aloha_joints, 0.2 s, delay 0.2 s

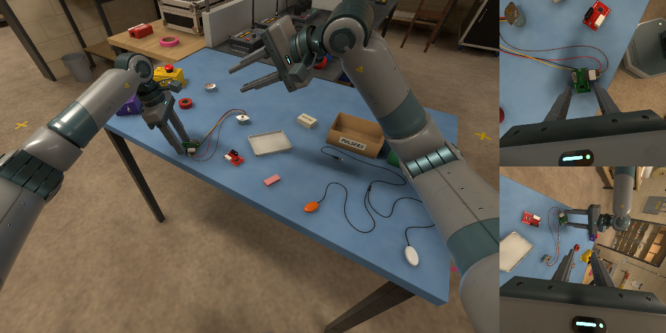R joints 62 28 -35 114 -115 80 -84, 677 -41 256, 51 66 -55, 25 50 83, 40. L joints 68 24 -54 71 -106 98 -56, 727 152 16, -3 -26 -97, -99 10 0, 55. Torso joints 687. Camera 136 -8 531, 67 -7 -74, -10 -99 0
[1.183, 0.421, -0.943, 1.246, -1.845, 1.719, -0.984, 0.43, 1.089, 0.496, -0.617, 1.988, -2.001, 1.392, -1.472, 0.31, 0.687]

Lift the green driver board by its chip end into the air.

[1.181, 0.423, -0.943, 1.253, -1.847, 1.715, -0.982, 0.16, 1.089, 0.496, -0.617, 1.988, -2.001, 1.392, -1.472, 0.31, 0.687]
